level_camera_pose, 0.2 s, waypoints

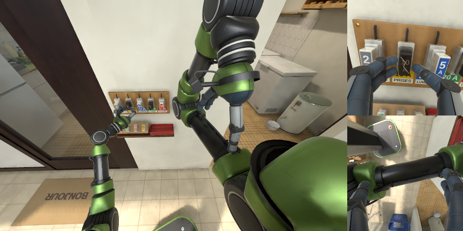R 111 218 212, -2 100 1, -23 -1 97, 126, tips 0 -75 146, 12 74 147, -12 74 147. L -285 449 563, -2 -1 100, 100 1 2, 26, tips 0 22 144, 12 -21 146, -12 -21 146. Base. Camera 1530, 0 67 74, 100 0 0
R528554303498600501477499597126t500500500i500500500m500500500 L429612391498499600600501502026t500500500i500500500m500500500 B500500500

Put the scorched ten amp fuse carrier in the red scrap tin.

L429612395498500600600500502032t500504501i500497501m500497501 B499500500
